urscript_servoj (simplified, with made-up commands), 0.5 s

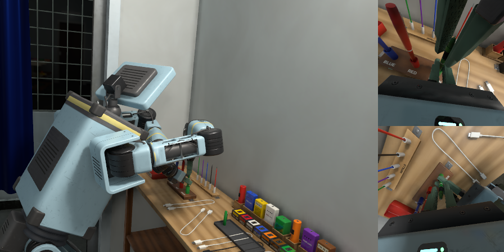R joints 130 16 -99 89 -80 84 -63, 517 -35 130, 0 0 -100, -71 -70 0, 18. L joints 128 -1 -117 109 39 -89 124, 518 -35 77, 82 4 -56, 5 -100 -1, 9. Torso joints 377. Base. Camera -399 -1254 678, 58 79 -21, 82 -57 9
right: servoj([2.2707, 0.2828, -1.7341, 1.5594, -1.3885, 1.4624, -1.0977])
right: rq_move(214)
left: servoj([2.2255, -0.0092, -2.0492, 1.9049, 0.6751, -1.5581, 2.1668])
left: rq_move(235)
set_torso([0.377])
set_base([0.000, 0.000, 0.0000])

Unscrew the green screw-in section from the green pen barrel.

right: servoj([2.2707, 0.2817, -1.7348, 1.5563, -1.3879, 1.4616, -1.0727])
right: rq_move(255)
left: servoj([2.2257, -0.0096, -2.0516, 1.9030, 0.6784, -1.5592, 2.1632])
left: rq_move(255)
